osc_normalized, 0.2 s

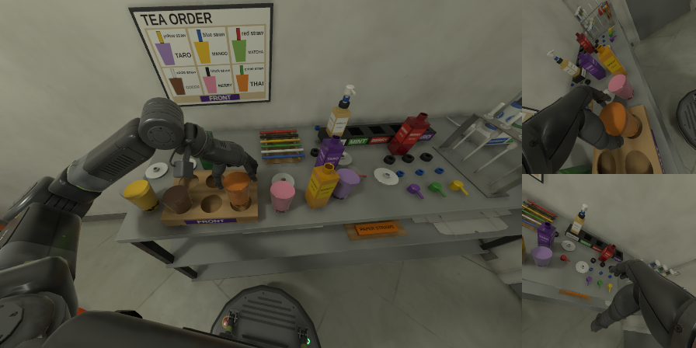R 382 -431 366, 0 0 -100, 100 0 0, 96, tips 15 -12 123, 21 106 124, 4 106 125, -13 107 122, -28 104 102. L 386 137 158, 0 -1 -100, -50 86 0, 74, tips 15 -5 125, 24 -97 127, 7 -89 126, -10 -42 56, -22 -42 51. Base. Head 10 45. Camera 112 13 530, 63 12 -76, 17 -98 -2

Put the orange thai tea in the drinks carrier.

[0.000, 0.000, 0.000, 0.000, 0.000, 0.000, -1.00, 0.000, 0.000, 0.000, 0.000, 0.000, 0.000, 0.000, 0.000, 0.000, 0.000, 0.000, 0.000, 0.000, 0.000, 0.000, 0.002, -0.004, -0.074, 0.000, 0.000, 0.000, -0.23, 0.000, 0.000, 0.000, 0.000, 0.000, 0.000, 0.000, 0.000, 0.000, 0.000, 0.000, 0.000, 0.000, 0.000, 0.000, 0.000, 0.000, 0.000, 0.000, 0.000]
